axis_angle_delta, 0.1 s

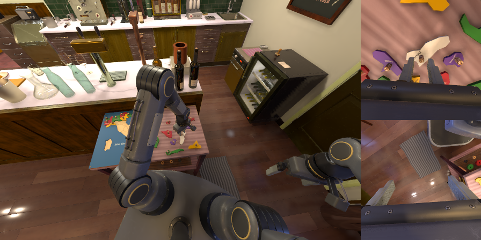R 236 -331 287, 0 0 -100, 0 100 0, 110. L 448 127 40, 0 0 -100, -87 50 0, 27. Base. Camera 42 19 766, 56 16 -81, 28 -96 0

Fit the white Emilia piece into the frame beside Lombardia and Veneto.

right position: 0.0 0.0 0.0; rotation: -0.98 -0.22 -0.02 0.1
left position: 0.0 -0.1 -1.0; rotation: 0.25 -0.62 0.74 0.7
base: 0.0 0.0 0.0
